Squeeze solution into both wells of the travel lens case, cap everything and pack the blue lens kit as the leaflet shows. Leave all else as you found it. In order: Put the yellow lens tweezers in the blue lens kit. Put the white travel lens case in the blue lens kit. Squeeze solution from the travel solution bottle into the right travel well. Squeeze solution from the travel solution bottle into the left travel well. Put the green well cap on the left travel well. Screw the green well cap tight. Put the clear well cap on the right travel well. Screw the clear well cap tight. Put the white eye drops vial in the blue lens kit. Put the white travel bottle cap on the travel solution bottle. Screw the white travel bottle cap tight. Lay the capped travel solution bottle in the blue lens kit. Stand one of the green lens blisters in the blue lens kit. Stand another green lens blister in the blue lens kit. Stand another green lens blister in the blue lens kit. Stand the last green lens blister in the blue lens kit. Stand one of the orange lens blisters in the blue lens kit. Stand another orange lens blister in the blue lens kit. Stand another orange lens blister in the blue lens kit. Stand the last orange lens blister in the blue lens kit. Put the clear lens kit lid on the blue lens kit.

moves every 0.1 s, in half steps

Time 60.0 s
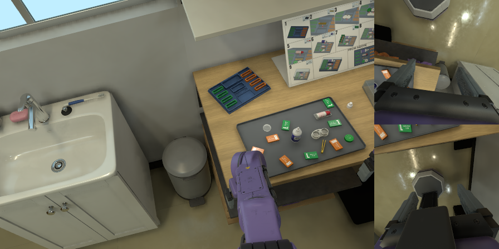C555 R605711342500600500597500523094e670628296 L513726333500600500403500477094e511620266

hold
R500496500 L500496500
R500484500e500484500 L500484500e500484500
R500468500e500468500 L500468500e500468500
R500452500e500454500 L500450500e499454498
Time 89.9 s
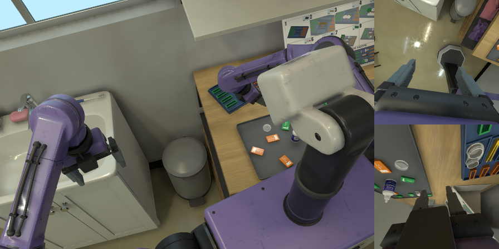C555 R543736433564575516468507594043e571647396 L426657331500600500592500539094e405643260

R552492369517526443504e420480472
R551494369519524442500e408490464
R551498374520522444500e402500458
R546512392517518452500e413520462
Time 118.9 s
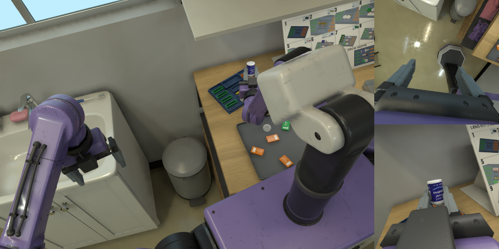C555 R532724466507503600600500493030e548644385 L426658331500600500592500539094e405643260

hold
hold
hold
hold
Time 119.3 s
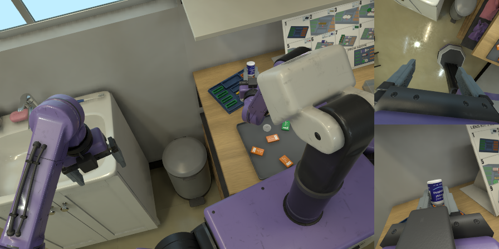C555 R532724466507503600600500493030e548644385 L426658331500600500592500539094e405643260

hold
hold
hold
hold
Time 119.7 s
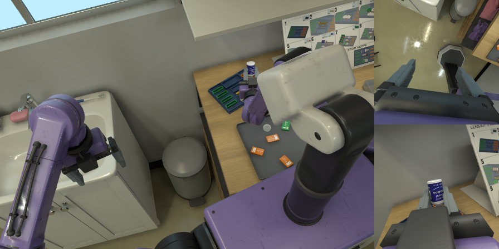C555 R532724466507503600600500493030e548644385 L426658331500600500592500539094e405643260

hold
hold
hold
hold
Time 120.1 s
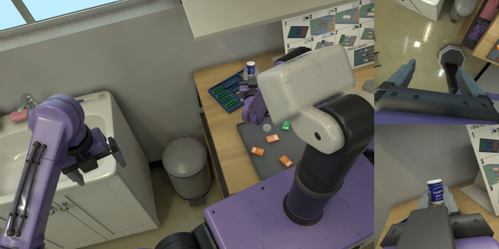C555 R532724466507503600600500493030e548644385 L426658331500600500592500539094e405643260

hold
hold
hold
hold
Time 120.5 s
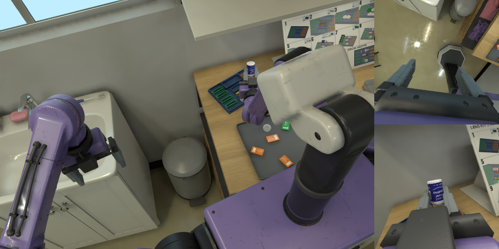C555 R532724466507503600600500493030e548644385 L426658331500600500592500539094e405643260

hold
hold
hold
hold
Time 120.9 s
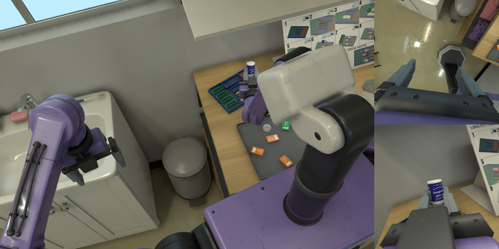C555 R532724466507503600600500493030e548644385 L426658331500600500592500539094e405643260

hold
hold
hold
hold
